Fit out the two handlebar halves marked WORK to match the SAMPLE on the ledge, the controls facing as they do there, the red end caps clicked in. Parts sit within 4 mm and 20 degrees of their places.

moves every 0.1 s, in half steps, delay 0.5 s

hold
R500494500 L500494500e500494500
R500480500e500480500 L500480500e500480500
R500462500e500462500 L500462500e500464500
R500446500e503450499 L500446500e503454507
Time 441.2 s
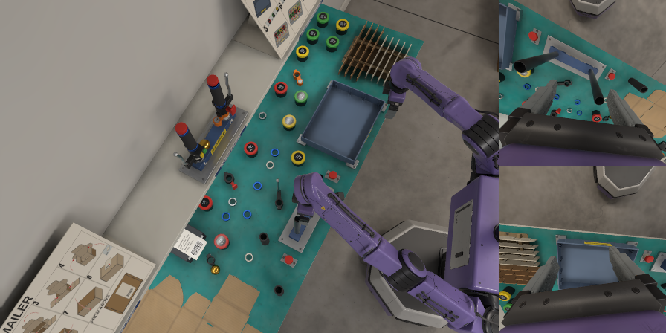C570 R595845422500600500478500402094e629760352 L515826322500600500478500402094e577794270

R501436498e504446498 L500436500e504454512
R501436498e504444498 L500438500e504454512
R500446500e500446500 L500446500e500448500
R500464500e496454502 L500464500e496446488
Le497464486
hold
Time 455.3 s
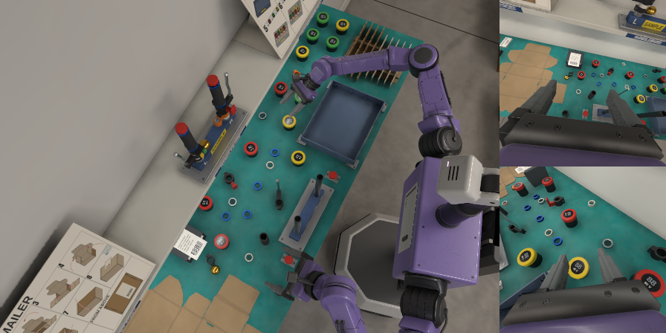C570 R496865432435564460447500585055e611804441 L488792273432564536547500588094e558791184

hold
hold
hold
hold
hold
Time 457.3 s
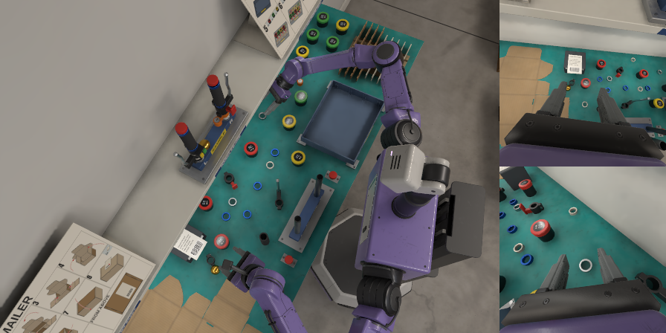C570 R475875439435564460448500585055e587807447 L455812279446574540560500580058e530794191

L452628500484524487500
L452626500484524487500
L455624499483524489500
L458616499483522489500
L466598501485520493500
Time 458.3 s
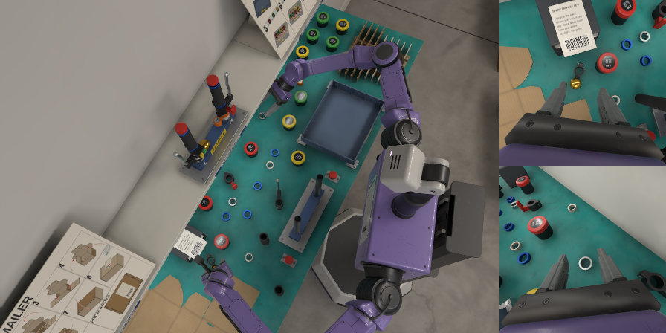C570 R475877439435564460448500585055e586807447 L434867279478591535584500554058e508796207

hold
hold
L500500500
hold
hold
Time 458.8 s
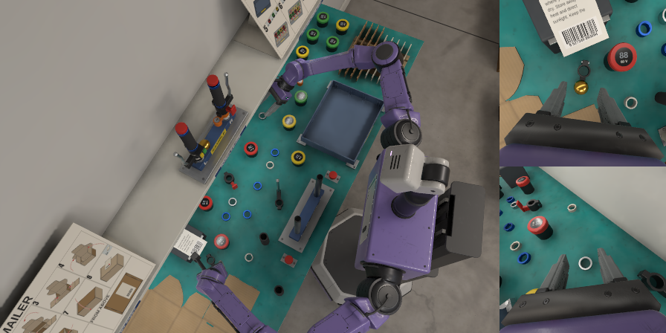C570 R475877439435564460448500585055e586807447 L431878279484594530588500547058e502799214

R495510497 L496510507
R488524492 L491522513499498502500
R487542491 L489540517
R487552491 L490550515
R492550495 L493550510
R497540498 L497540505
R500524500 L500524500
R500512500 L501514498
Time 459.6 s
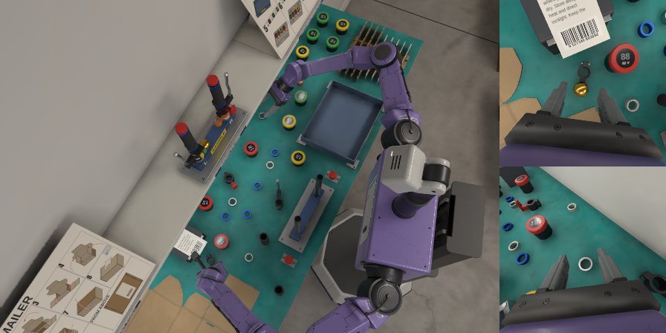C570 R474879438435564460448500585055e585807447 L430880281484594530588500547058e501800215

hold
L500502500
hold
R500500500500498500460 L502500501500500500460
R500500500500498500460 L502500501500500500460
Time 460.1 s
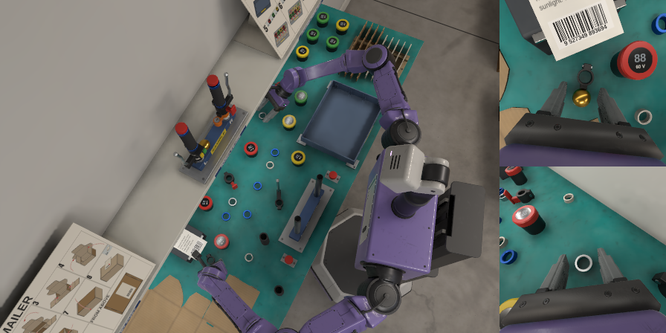C570 R473888437435564460448500585055e580810446 L429889282483594530588500547058e499804219

R500500500500500500460 L500500500500500500460
R502500501500500500490 L498500499500500500490
R502500501500500500490 L500498500500500500490
R500500500500500500490 L500498500500500500490
R500492500 L500492500
R501478498 L500480500
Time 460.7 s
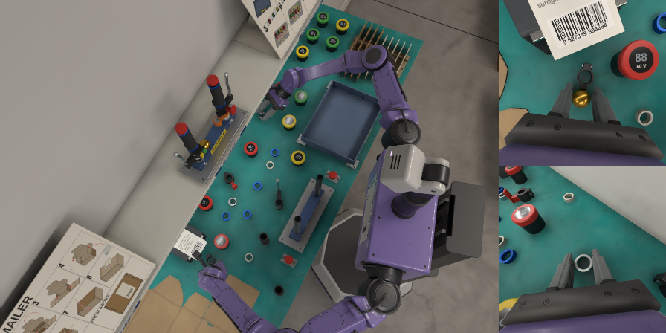C570 R472889437435564460447500585032e579810446 L429889282483594530588501547035e499804219

R508464488500494500500 L503470499500496500500
R519454471500484500500 L506468499500486500500
R534444448500474500500 L507474497500478500500
R545434427500466500500 L511482498500472500500
R554426413500460500500 L512486496500470500500
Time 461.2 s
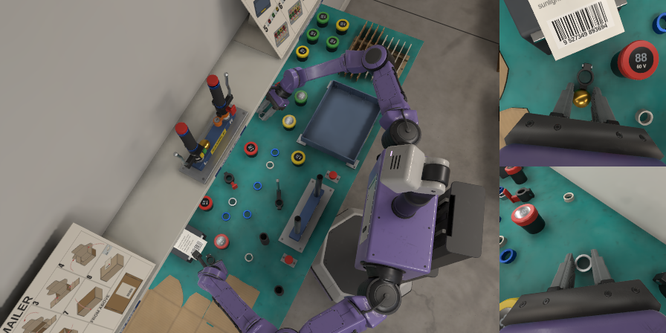C570 R472888437435564460448500585032e579810446 L429889282483594530588501548034e499804219

R557420408498458499500 L514486497500468500500
R558416407498460499500 L517488496500466500500
R557414406498460499500 L518488498500464500500
R556414407500462500500 L518490498500462500500
R556412407498462499500 L518490498500460500500
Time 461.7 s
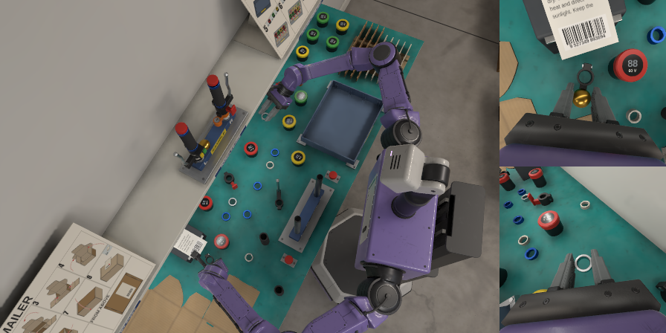C570 R477878430440564452438500578032e586808447 L430884282480594528582501557034e500800217

R557414408498462499500 L520490499500456500500
R557412408498462499500 L523490498500454500500
R557414408500462500500 L523490498500454500500
R556414407500464500500 L523492498500454500500
R557418406500464500500 L523492498500454500500
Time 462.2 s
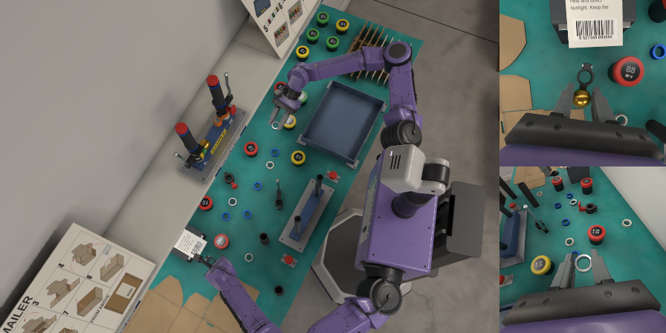C570 R489861410456564437418499557032e595808447 L433881281473594522565501576034e502797214

R558422404498462499500 L523494498498454499500e499492504
R560424401498462499500 L524494496498452499500
R561428399498462499500 L523496498500452500500
R563436396498460499500 L525496497500454500500
R566446395498458499500e453458496 L525498497500454500500
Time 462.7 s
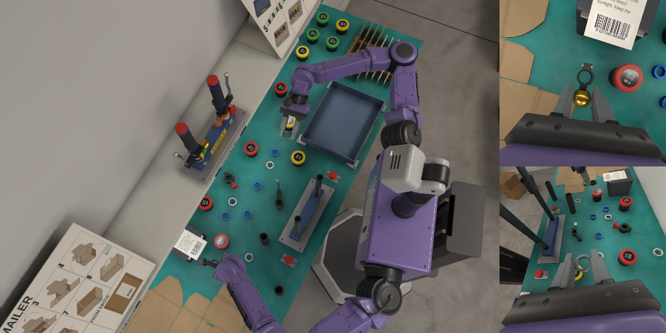C570 R501842391474565428406499533032e598808446 L438879281468594512536500593034e503793214

R566458395498458499500e447462494 L527498499500454500500
R565474397498458499500e442460491 L527500499500454500500
R555490412497462501500 L527500499500454500500
R541502434497468501500 L528502497500454500500
R524506459498478499500 L528502497500452500500
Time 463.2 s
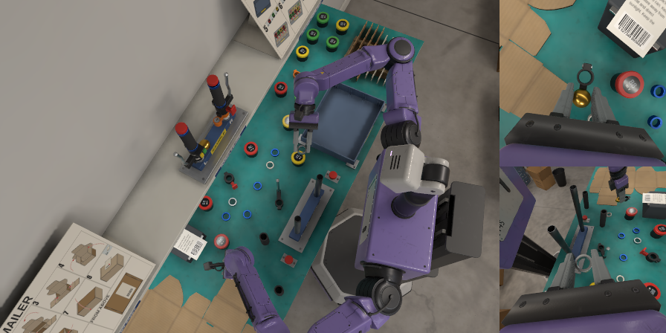C570 R514826369495565424400500506032e592801446 L443878280466594500501500600034e503792216

R513506480498486499500 L530504498500452500500
L530504498498454499500
L531506496498454499500
L531506496500454500500
L531510496500454500500
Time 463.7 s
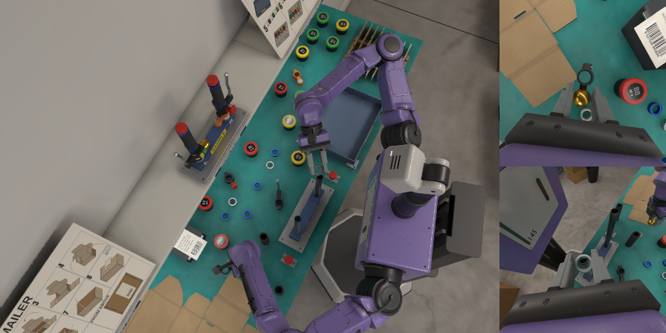C570 R526821349517565426403500477032e580793444 L449878280468594489467500594034e501790219

L529510495500454500500
L528512494500456500500
L522510495500460500500
L517510496500468500500
L510506499501478498500
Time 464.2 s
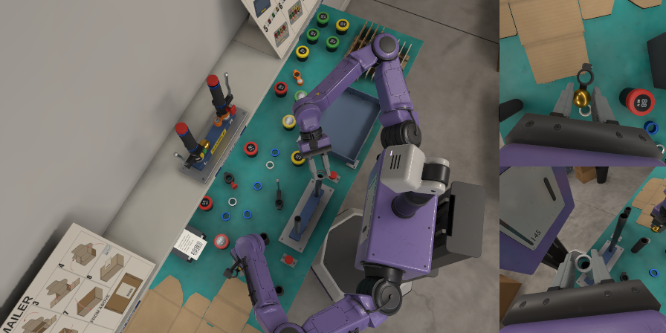C570 R528822347522564426404500471032e578792444 L455879279474594478436500577034e499790222

L506504499501486498500
L503502499
hold
hold
hold
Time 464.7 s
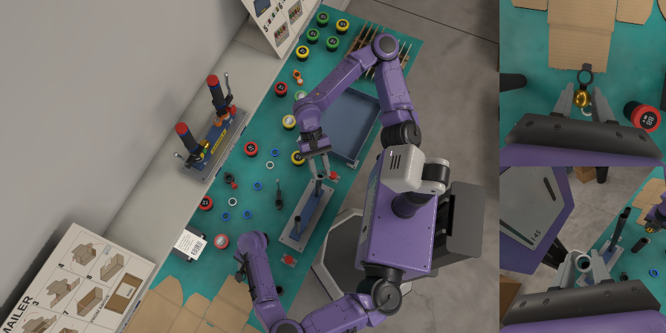C570 R528822347522564426404500471032e578792444 L461881278482594471415500553034e498791225

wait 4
R498508499 L500514500499500502500
R498514499 L500530500
R498520499 L500538500
R498524499502502501500 L499536502
R498532499 L499524502
R500544500 L502514501
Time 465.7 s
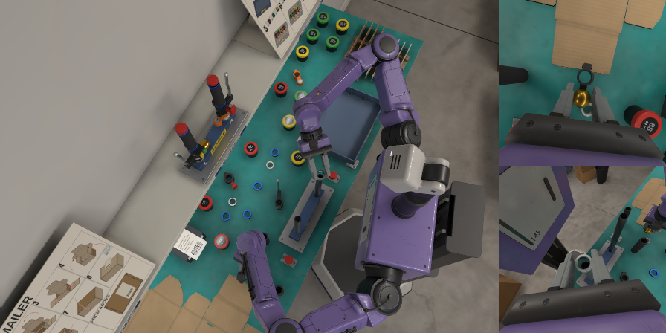C570 R528822347522564426404500471032e578792444 L461882278484594470412500548034e498792225

R500568500500500500500
R500590500 L500502500500500500513
R500606500
R500612500 L500500500
R500614500 L503492507
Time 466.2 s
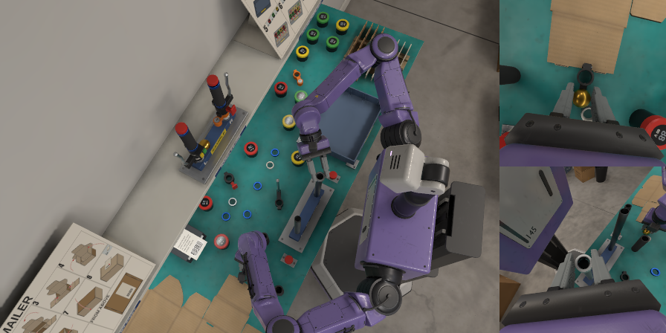C570 R527826347521564427404500472032e577792444 L461888278484594470412500548034e496795227

R500614500 L509482515
R500614500 L514470526500502500500
R499612502 L517460537499504502500
R501598503 L513446549499514502500
R500580500 L510436559496526502508
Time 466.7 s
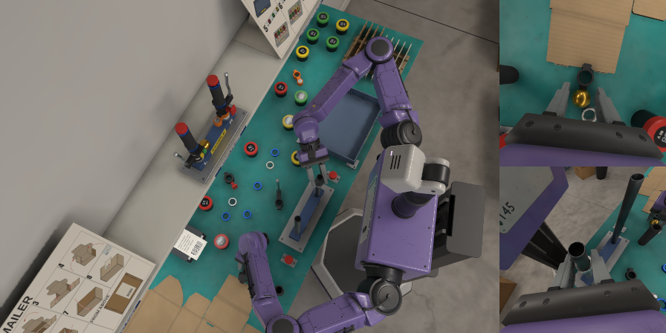C570 R527845347522564426404500472032e575797444 L461889278484594470412500548047e496796227

R500558500 L499434564496536502500
R500540500 L491440561493542503500
R499524502 L481448555495546504500
R500512500 L477454550495548504500
L476460544497548505500
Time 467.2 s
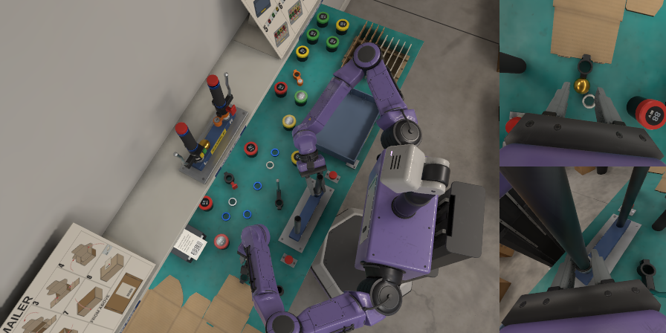C570 R527869346522564426404500472032e569803444 L464882284482594470414500550047e496792230

R500502500500500500512 L477464542496546507500
L477468540496546507500
R499498502 L476470537496546507500
R497490508 L477472535497548508500
R495482516 L478474534497548508500
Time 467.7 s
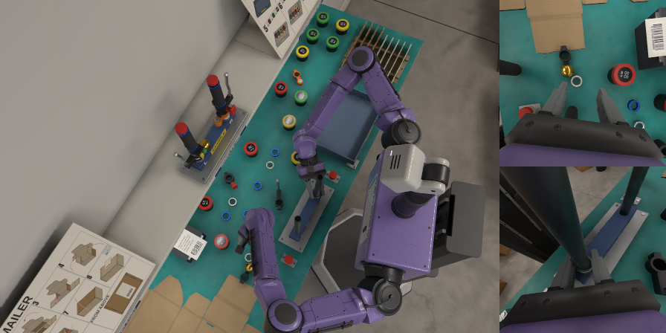C570 R527878347522564427404500472032e566806443 L462870297471592474433500574055e496784237

R493472526500502500500 L481474533499546509500
R488466537500506500500 L481476533500546507500
R476462549500516500500 L483478534500546507500
R463462557500526500509 L484482532500548507500
R449466564500536500500 L485484531501546510500
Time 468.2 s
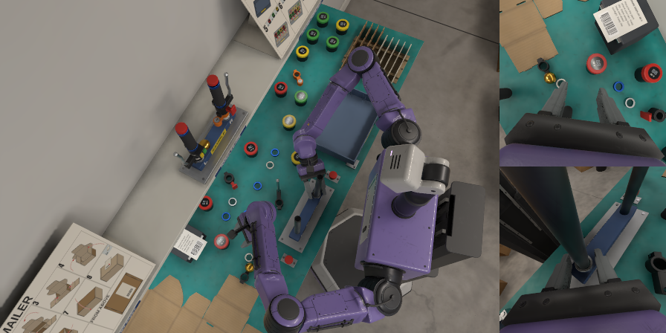C570 R527878347522564427404500472044e566806443 L457863306459590483463501593055e497781239

R436470568500542500500 L486484529501546510500
R428474570500544500500 L486486529502546508500
R422478569500544500500 L486488529502548508500
R415482569500546500500 L488490530505546508500
R410488565500546500500 L489492531503546509500
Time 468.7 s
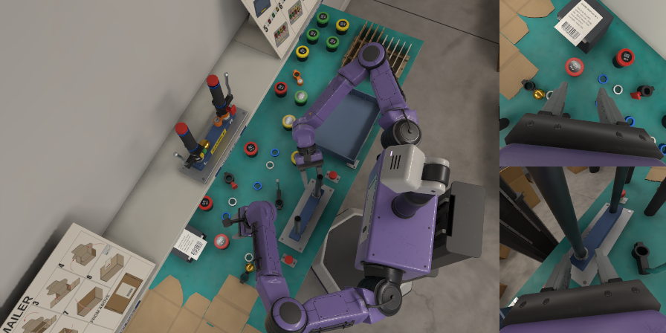C570 R523871355515564425402500480053e576805445 L453858313451587499498500600055e497780237

R404492567500546500500 L492494531506546509500
R398496565500546500500 L492496531506546509500
R391500565500546500500 L492500531506546509500
R385504563502546501500 L494504532506546509500
R380510563502546501500 L494508534507548507500
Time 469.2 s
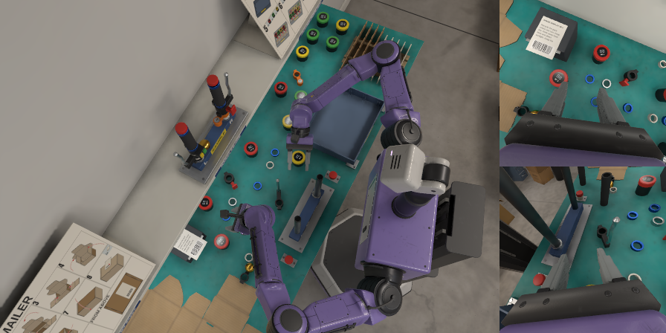C570 R508866370491564424401500512053e585806447 L450855319448584517532500595055e498781233

R377512561502544501500 L494512534509548508500
R374518559500542500500 L496518536509546508500
R373522556501540503500 L498526537512546508500
R372528553501538503500 L495536540513544506500
R376532551502536501500 L495548544515544507500
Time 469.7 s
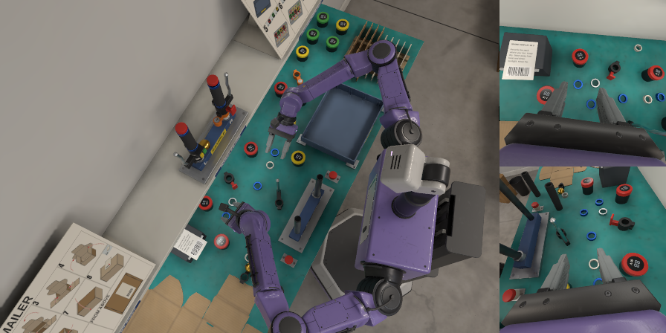C570 R485865385466564431411501545053e581805446 L448854326452579538563500578055e498785229

R381534547502532501500 L494562546515540507500
R391536543502530501500 L492574545515534507500
R408534535502526501500 L493576536516524505500
R430530526502522501500 L494568527512516503500
R457520515502516501500 L497548515508508503500
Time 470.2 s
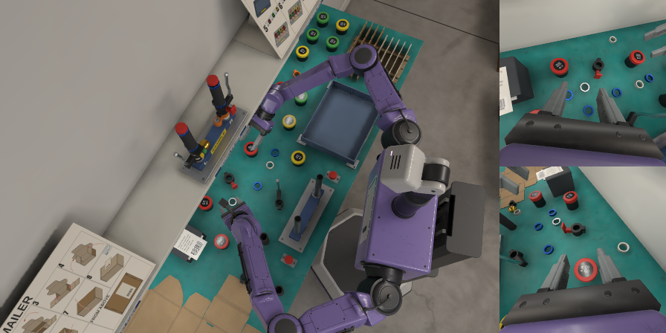C570 R458869398447564445428500570053e565804442 L447859334465574558586500551055e496793228

R480512506 L500526507506504502500
R494506501 L502512501
hold
L500500500500500500500
hold
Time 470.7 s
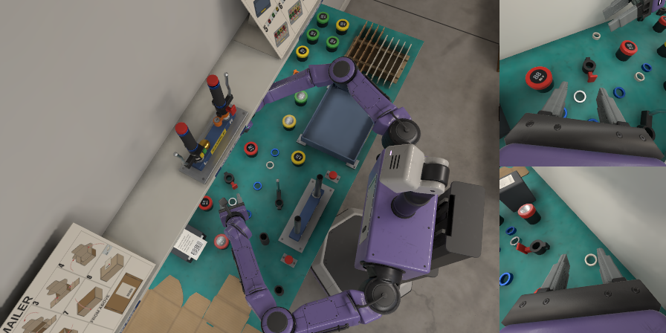C570 R436876407437565457444500583053e549809434 L445873343477566572595500530055e492808233

hold
hold
hold
R495510497 L498510506
R487522494497502501500 L497524512
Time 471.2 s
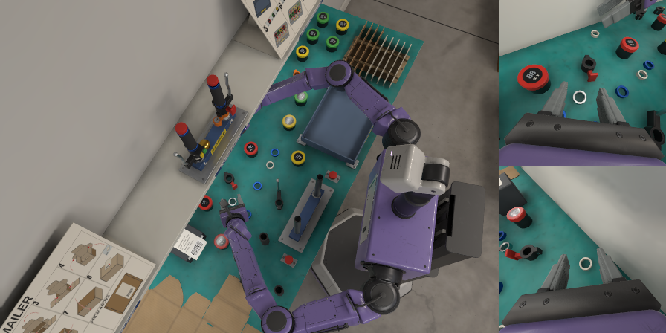C570 R434877408435565460448500585053e547810433 L445877344478564574596500528055e492812233

R487540491 L495542516
R487550491 L496552514498500499500
R493550496 L497550508
R497538498 L501540503
R500524500 L500524500
R500512500 L500512500
L500504500
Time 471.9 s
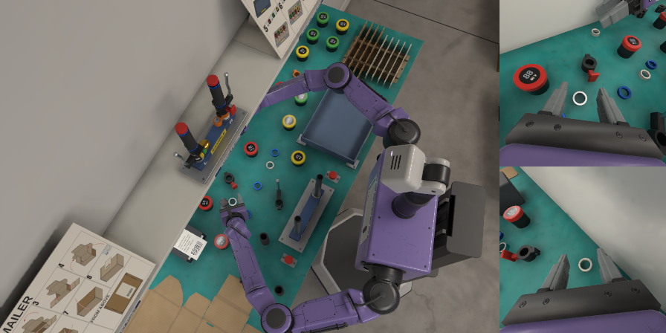C570 R432880407435564460448500585053e545813431 L445880346478564574596500528055e492814235

L500502500
hold
hold
R500500500500500500460 L500500500500500500460
R500500500500500500460 L500500500500500500460
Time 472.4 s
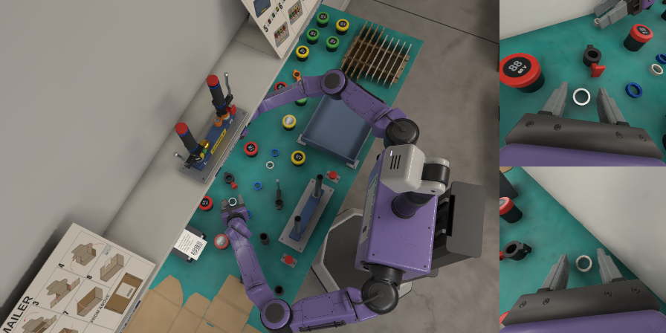C570 R431888406435564460448501586053e544818429 L444888347479564573596500528055e492819238

R500500500500500500460 L500500500500500500460
R500500500500500500490 L500502500500500500490
R500500500500500500490 L500500500499500502490
R501500498500500500490 L500500500500500500490
R501492498 L500492500
R501476498 L500478500500500500500
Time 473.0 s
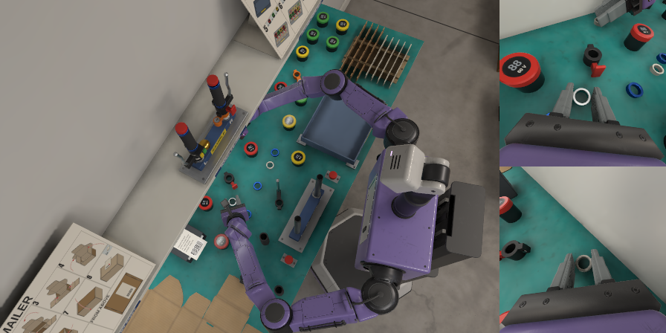C570 R431888406434564460448501586029e544818429 L444888347479564573596500528032e492819238

R511460490500498500500 L503456495500504500500
R532450473500494500500 L510434488500510500500
R557444453500488500500 L519412479500518500500
R577440436500482500500 L530394472500526500500
R590436425500476500500 L540386464500530500500
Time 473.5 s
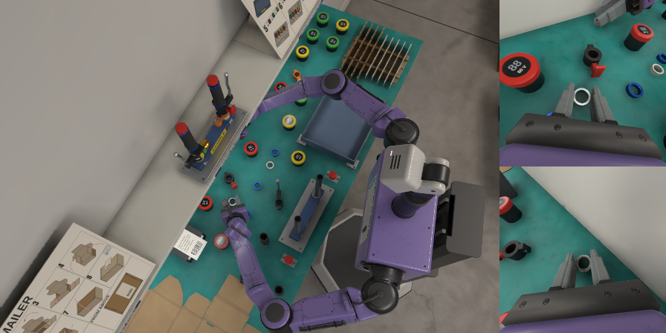C570 R431888406434564460448501586029e544818429 L444888347479565573596500528032e492819238

R597436420500472500500 L548382462500532500500
R600436420498468499500 L557384461500534500500
R602436421499466497500 L564384460501536498500
R603434422499464497500 L569388459501536498500
R604432424501462498500 L575392458501538498500
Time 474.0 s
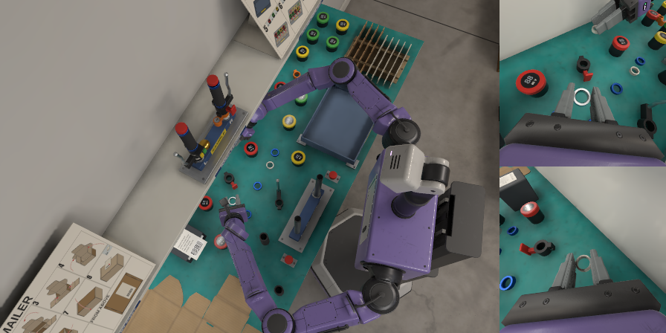C570 R441877398437564456443500582029e550809435 L448871343486565575598500518031e493813232

R604430424500458500500 L582398458500538500500
R603430426498456499500 L589402458500540500500
R603428429498454499500 L598410459498540499500
R603424433498454499500 L604418458499542497500
R602422435500452500500e527482503 L613428459499544497500
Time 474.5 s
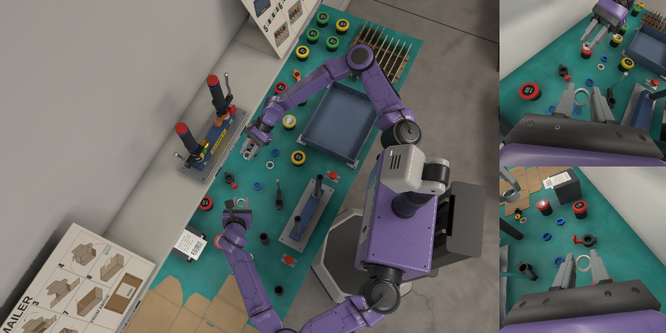C570 R462863381449564443425500567029e563801441 L460847334505564576600500493031e498806220

R600420438500450500500 L619440456501546498500
R598420442501450498500 L621458457500546500500
R594420447499450497500 L620478459500544500500
R591420452499450497500 L603494467498540499500
R588420457498450499500 L577506476499534497500
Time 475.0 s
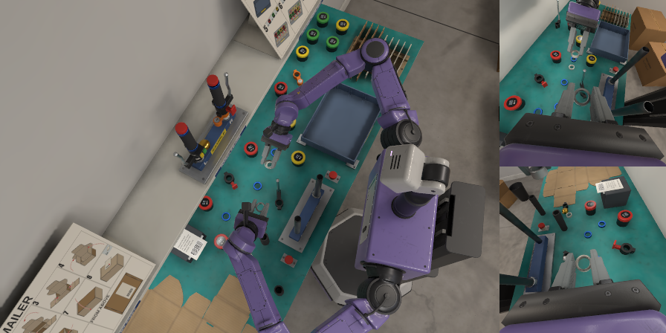C570 R484847366469564430408500540029e573798444 L480827325526565572594501465031e503800212

R582422462498450499500 L548510486499526497500
R578426467498450499500 L523508494
R575430473498450499500 L509506497500508500500
R571438475498450499500
R562458481500452500500
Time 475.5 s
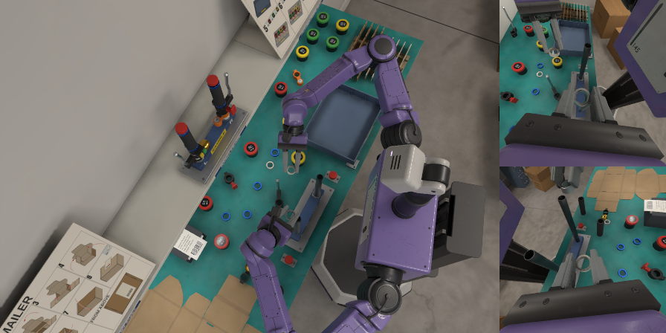C570 R505830354496564424400500505029e576794444 L505820317547565560579501438031e508799206

R554484487500456500500
R538514493501464498500
R524540499499472497500
R512546500499482497500
R504536501
